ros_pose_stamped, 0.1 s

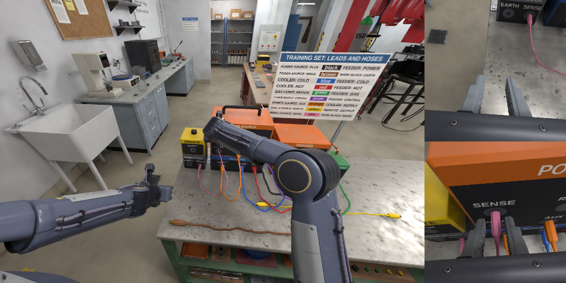R 676 40 241, 69 -2 -72, -1 -100 3, 26. L 440 241 155, 71 0 -71, 0 -100 1, 28. Base. Camera 60 10 690, 80 8 -59, 10 -100 0
right_pose: {position: {x: 0.6759, y: 0.0405, z: 0.2406}, orientation: {x: 0.928, y: 0.002, z: 0.372, w: 0.013}}
right_gripper: {position: 0.0257}
left_pose: {position: {x: 0.4399, y: 0.2408, z: 0.1550}, orientation: {x: 0.923, y: 0.000, z: 0.384, w: 0.003}}
left_gripper: {position: 0.0282}
base: {forward: 0.0000, left: 0.0000, turn_left: 0.000}

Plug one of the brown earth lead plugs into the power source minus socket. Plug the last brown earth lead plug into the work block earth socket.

right_pose: {position: {x: 0.6741, y: 0.0401, z: 0.2431}, orientation: {x: 0.928, y: 0.002, z: 0.372, w: 0.013}}
left_pose: {position: {x: 0.4400, y: 0.2411, z: 0.1550}, orientation: {x: 0.923, y: 0.003, z: 0.384, w: 0.002}}
